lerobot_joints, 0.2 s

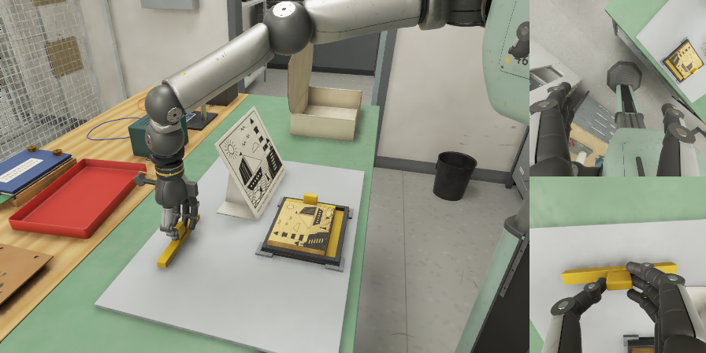R joints 81 29 -117 41 -62 17 -125, 651 -390 51, 0 0 -100, -61 -80 0, 31, tips 0 -23 145, 23 21 146, 0 26 147, -23 20 146. L joints 155 36 -100 131 -75 58 -82, 312 126 523, 0 0 -100, 0 -100 0, 126, tips 0 76 145, 23 -74 147, 0 -74 147, -23 -74 147. Torso joints 905. Base. Camera 728 335 611, -32 -79 -52, -92 38 -1
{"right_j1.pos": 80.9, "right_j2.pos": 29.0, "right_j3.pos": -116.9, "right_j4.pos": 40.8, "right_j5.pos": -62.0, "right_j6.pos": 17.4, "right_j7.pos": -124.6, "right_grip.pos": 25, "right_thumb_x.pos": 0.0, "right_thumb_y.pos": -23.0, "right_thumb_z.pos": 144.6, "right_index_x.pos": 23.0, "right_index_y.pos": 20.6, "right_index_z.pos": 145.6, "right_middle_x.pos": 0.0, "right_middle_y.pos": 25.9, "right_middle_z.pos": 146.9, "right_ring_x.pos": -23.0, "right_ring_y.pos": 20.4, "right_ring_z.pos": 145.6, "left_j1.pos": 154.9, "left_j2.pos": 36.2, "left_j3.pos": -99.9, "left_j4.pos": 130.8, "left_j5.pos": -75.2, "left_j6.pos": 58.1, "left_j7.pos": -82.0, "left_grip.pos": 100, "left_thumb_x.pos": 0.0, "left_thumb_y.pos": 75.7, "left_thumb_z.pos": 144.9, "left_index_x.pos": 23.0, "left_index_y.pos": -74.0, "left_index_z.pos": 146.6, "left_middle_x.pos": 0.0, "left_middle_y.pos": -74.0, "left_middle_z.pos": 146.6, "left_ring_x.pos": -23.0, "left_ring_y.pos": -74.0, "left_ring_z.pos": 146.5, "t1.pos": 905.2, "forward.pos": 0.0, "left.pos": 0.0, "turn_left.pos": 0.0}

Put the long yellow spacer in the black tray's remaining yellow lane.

{"right_j1.pos": 82.9, "right_j2.pos": 30.8, "right_j3.pos": -116.2, "right_j4.pos": 44.2, "right_j5.pos": -63.5, "right_j6.pos": 16.3, "right_j7.pos": -124.0, "right_grip.pos": 12, "right_thumb_x.pos": 0.0, "right_thumb_y.pos": -8.0, "right_thumb_z.pos": 138.6, "right_index_x.pos": 23.0, "right_index_y.pos": 15.6, "right_index_z.pos": 143.6, "right_middle_x.pos": 0.0, "right_middle_y.pos": 12.8, "right_middle_z.pos": 142.9, "right_ring_x.pos": -23.0, "right_ring_y.pos": 15.4, "right_ring_z.pos": 143.6, "left_j1.pos": 154.9, "left_j2.pos": 36.2, "left_j3.pos": -99.8, "left_j4.pos": 130.8, "left_j5.pos": -75.2, "left_j6.pos": 58.1, "left_j7.pos": -81.9, "left_grip.pos": 100, "left_thumb_x.pos": 0.0, "left_thumb_y.pos": 75.7, "left_thumb_z.pos": 144.9, "left_index_x.pos": 23.0, "left_index_y.pos": -74.0, "left_index_z.pos": 146.6, "left_middle_x.pos": 0.0, "left_middle_y.pos": -74.0, "left_middle_z.pos": 146.6, "left_ring_x.pos": -23.0, "left_ring_y.pos": -74.0, "left_ring_z.pos": 146.5, "t1.pos": 905.3, "forward.pos": 0.1, "left.pos": 0.0, "turn_left.pos": 0.0}
